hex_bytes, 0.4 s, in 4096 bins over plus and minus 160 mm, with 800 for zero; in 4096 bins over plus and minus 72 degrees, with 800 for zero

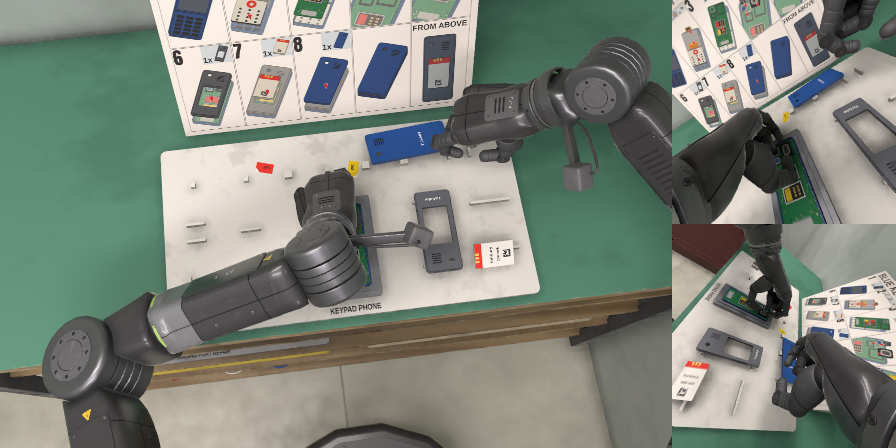R 171 806 347, 0 100 0, -99 0 13, 10, tips 17 30 107, 18 65 108, 6 44 74, -10 40 66, -21 39 60. L 12 868 284, 14 99 4, 15 2 -99, 13, tips 18 -27 107, 17 -67 108, 7 -43 74, -10 -40 65, -21 -39 59. Base. Camera 892, 0 95 30, 100 1 0

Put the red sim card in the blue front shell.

80E9847FD7FF8127CFD367FF80B7F080080080080080080080080080080080080067681065F7E07E28DCDC5800800800800800800800800800800800800800800800800800800
